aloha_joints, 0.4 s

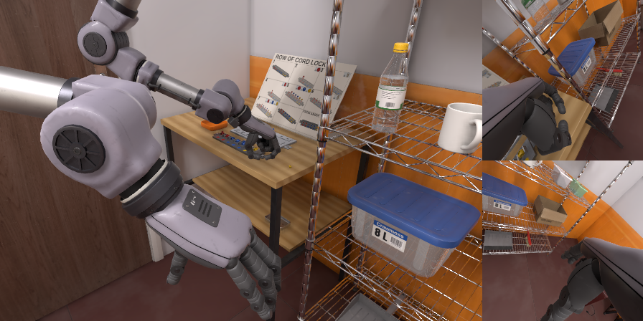R joints -58 0 137 0 -42 0, 167 -271 969, 0 0 -100, 100 0 0, 96, tips 15 -12 123, 26 105 124, 5 106 125, -16 106 122, -40 102 103. L joints -43 -2 108 -19 -30 28, 205 287 853, 0 0 -100, -96 -26 0, 3, tips 16 -34 108, 22 -59 109, 5 -43 74, -11 -40 66, -27 -38 59. Torso joints 638. Base. Camera 219 -541 1273, -8 89 -45, 100 9 -1
[-0.758, -0.030, 1.887, -0.337, -0.517, 0.482, 0.03, 0.016, -0.034, 0.108, 0.022, -0.059, 0.109, 0.005, -0.043, 0.074, -0.011, -0.040, 0.066, -0.027, -0.038, 0.059, -1.010, -0.001, 2.393, -0.001, -0.737, 0.000, 1.00, 0.015, -0.012, 0.123, 0.026, 0.105, 0.124, 0.005, 0.106, 0.125, -0.016, 0.106, 0.122, -0.040, 0.102, 0.103, 0.638, 0.000, 0.000, 0.000]

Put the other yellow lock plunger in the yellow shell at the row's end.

[-0.628, 0.096, 1.825, -0.222, -0.589, 0.489, 0.04, 0.016, -0.033, 0.108, 0.022, -0.060, 0.109, 0.005, -0.043, 0.073, -0.011, -0.040, 0.065, -0.027, -0.038, 0.059, -1.010, -0.001, 2.393, -0.001, -0.738, 0.000, 1.00, 0.015, -0.012, 0.123, 0.026, 0.105, 0.124, 0.005, 0.106, 0.125, -0.016, 0.106, 0.122, -0.040, 0.102, 0.103, 0.638, 0.000, 0.000, 0.000]
